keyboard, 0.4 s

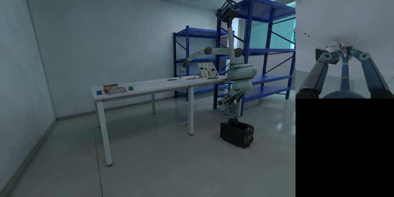R 557 125 2159, -34 93 12, -70 -17 -69, 3, tips 0 -7 148, 8 8 148, -8 7 149. Base. Camera 947, -2 22 98, 100 7 0

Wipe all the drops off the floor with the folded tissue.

> d68 r26 s29 k3 q5 l10 x3 thumb 0 3 -1 index -5 -3 -3 middle 5 -2 -3
